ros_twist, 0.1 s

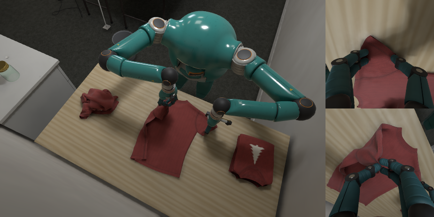R 400 -26 106, -1 -1 -100, -79 61 0, 0, tips 0 -6 143, 12 7 145, -12 7 145. L 382 213 18, 0 0 -100, 100 -2 0, 50, tips 0 34 146, 12 -33 147, -12 -34 147. Base. Camera 818 139 950, -41 -18 -90, -43 90 1

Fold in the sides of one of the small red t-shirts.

right_twist: {linear: {x: -0.019, y: 0.103, z: -0.058}, angular: {x: -0.01, y: 0.08, z: 0.19}}
right_gripper: {position: 0.001}
right_thumb: {thumb_x: 0.000, thumb_y: 0.000, thumb_z: 0.000}
right_index: {index_x: 0.000, index_y: 0.000, index_z: 0.000}
right_middle: {middle_x: 0.000, middle_y: 0.000, middle_z: 0.000}
left_twist: {linear: {x: 0.000, y: 0.000, z: 0.000}, angular: {x: 0.00, y: 0.00, z: 0.00}}
left_gripper: {position: 0.052}
left_thumb: {thumb_x: 0.000, thumb_y: 0.000, thumb_z: 0.000}
left_index: {index_x: 0.000, index_y: 0.000, index_z: 0.000}
left_middle: {middle_x: 0.000, middle_y: 0.000, middle_z: 0.000}
cmd_vel: {linear: {x: 0.000, y: 0.000}, angular: {z: 0.00}}
